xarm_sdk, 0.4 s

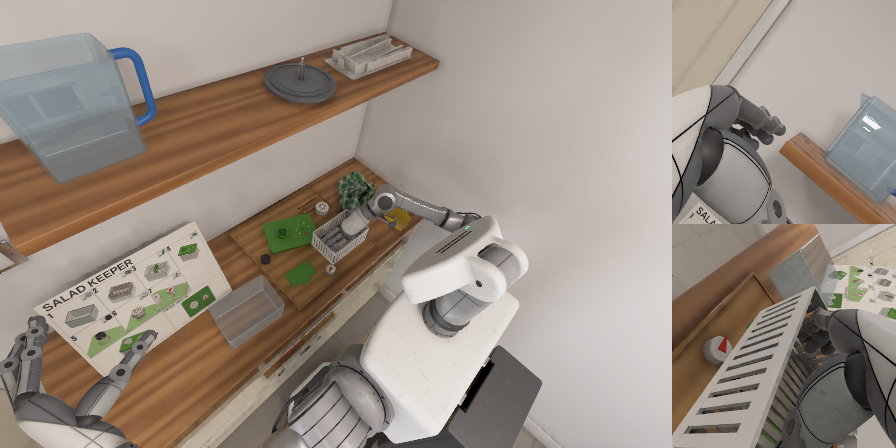R 462 -270 131, 38 -1 -93, 0 100 -1, 104, tips 8 -21 126, 25 136 118, 7 129 122, -12 135 116. L 362 409 635, 77 -62 -16, -64 -73 -24, 104, tips 9 10 133, 25 -112 135, 6 -113 135, -11 -113 131. Base. Camera 91 331 1083, 35 -52 -78, -70 -70 15
right.set_servo_cartesian([462.2, -269.6, 130.6, -179.6, 22.1, -180.0])
right.set_gripper_position(850)
right.move_thumb(7.7, -20.7, 126.1)
right.move_index(24.7, 135.6, 118.3)
right.move_middle(6.7, 128.6, 122.2)
right.move_ring(-11.5, 135.5, 115.5)
left.set_servo_cartesian([361.6, 409.1, 635.1, -122.6, -73.3, -97.7])
left.set_gripper_position(850)
left.move_thumb(8.8, 9.9, 133.1)
left.move_index(24.9, -112.5, 134.8)
left.move_middle(6.5, -112.6, 135.3)
left.move_ring(-11.4, -113.1, 131.3)
base.move(0.0, 0.0, 0.0)

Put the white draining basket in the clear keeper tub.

right.set_servo_cartesian([465.3, -174.7, 155.7, -180.1, 22.0, -181.0])
right.move_thumb(4.7, -53.6, 97.2)
right.move_index(24.8, 136.7, 117.6)
right.move_middle(4.7, 159.6, 101.2)
right.move_ring(-11.6, 140.7, 111.4)
left.set_servo_cartesian([361.6, 409.9, 635.0, -122.4, -73.3, -97.9])
base.move(-0.1, -0.1, 0.0)
